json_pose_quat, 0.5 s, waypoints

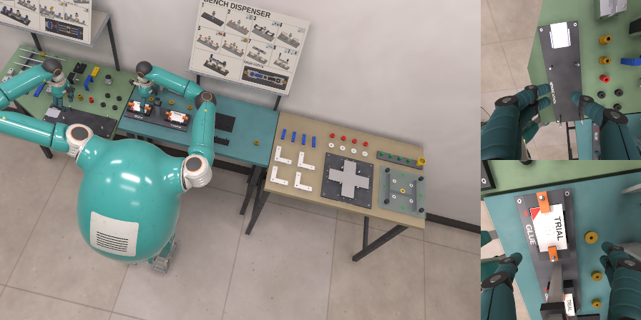R 480 103 863, -1 -1 -100, 100 -8 -1, 123, tips 0 -70 147, 12 70 148, -12 70 148. L 314 406 948, 1 0 -100, 98 -18 1, 30, tips 0 24 146, 12 -23 146, -12 -23 146. Base. Camera -600 -367 2462, 49 -1 -87, 21 -97 13
{"right": {"position": [0.480, 0.103, 0.863], "rotation": [0.002, -0.735, -0.678, 0.007], "gripper": 0.123, "thumb": [0.000, -0.070, 0.147], "index": [0.012, 0.070, 0.148], "middle": [-0.012, 0.070, 0.148]}, "left": {"position": [0.314, 0.406, 0.948], "rotation": [0.002, 0.769, 0.639, 0.002], "gripper": 0.030, "thumb": [0.000, 0.024, 0.146], "index": [0.012, -0.023, 0.146], "middle": [-0.012, -0.023, 0.146]}, "base": [0.000, 0.000, 0.000]}

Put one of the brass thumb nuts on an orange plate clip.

{"right": {"position": [0.488, 0.105, 0.864], "rotation": [0.001, -0.764, -0.645, 0.003], "gripper": 0.112, "thumb": [0.000, -0.064, 0.145], "index": [0.012, 0.064, 0.147], "middle": [-0.012, 0.064, 0.147]}}
